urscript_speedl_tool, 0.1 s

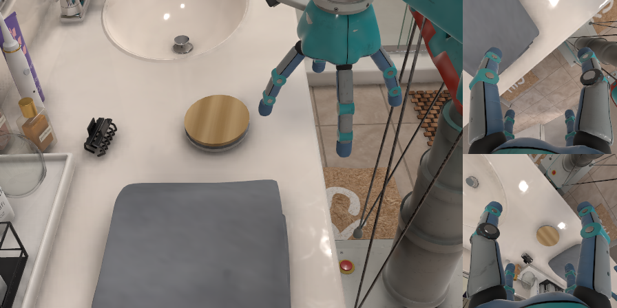R 29 319 798, 0 100 0, 0 0 -100, 126, tips 0 -73 123, 72 0 123, 0 72 123, -72 0 123. L 96 382 468, 0 100 0, -6 0 100, 126, tips 0 73 123, 73 0 123, 0 -73 123, -73 0 123. Camera 595, -3 70 71, 100 4 0

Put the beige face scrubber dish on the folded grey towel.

speedl(in_tool([0.019, -0.232, 0.009, 0.00, 0.00, 0.00]), a=5) # right
rq_move(0) # right
set_thumb([0.000, 0.000, 0.000]) # right
set_index([0.000, 0.000, 0.000]) # right
set_middle([0.000, 0.000, 0.000]) # right
set_ring([0.000, 0.000, 0.000]) # right
speedl(in_tool([0.093, 0.174, 0.077, 0.00, -0.01, -0.48]), a=5) # left
rq_move(0) # left
set_thumb([0.000, 0.000, 0.000]) # left
set_index([0.000, 0.000, 0.000]) # left
set_middle([0.000, 0.000, 0.000]) # left
set_ring([0.000, 0.000, 0.000]) # left
